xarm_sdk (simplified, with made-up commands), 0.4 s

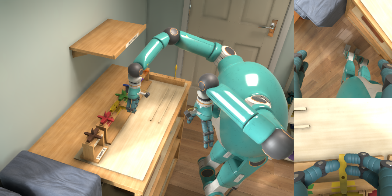R 554 -33 140, 2 5 -100, 40 92 6, 7, tips 0 -14 130, 12 10 131, -12 11 131. L 301 300 292, 0 0 -100, 34 -94 0, 126, tips 0 75 145, 12 -74 147, -12 -74 147. Base. Camera 588 1131 1063, -7 -81 -59, -100 5 4
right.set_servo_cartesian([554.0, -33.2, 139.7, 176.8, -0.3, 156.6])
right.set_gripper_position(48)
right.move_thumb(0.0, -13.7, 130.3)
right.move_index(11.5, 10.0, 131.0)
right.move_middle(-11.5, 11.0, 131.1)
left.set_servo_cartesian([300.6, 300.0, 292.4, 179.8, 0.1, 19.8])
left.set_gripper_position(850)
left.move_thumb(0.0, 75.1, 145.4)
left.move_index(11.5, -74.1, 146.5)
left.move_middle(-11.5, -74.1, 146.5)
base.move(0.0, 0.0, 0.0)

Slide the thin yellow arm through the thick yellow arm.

right.set_servo_cartesian([567.4, -40.1, 130.1, 179.2, 1.2, 157.1])
right.set_gripper_position(0)
right.move_thumb(0.0, -0.2, 121.6)
right.move_index(11.5, 0.6, 124.9)
right.move_middle(-11.5, -0.2, 124.9)
left.set_servo_cartesian([300.6, 299.7, 292.3, 179.8, 0.1, 19.8])
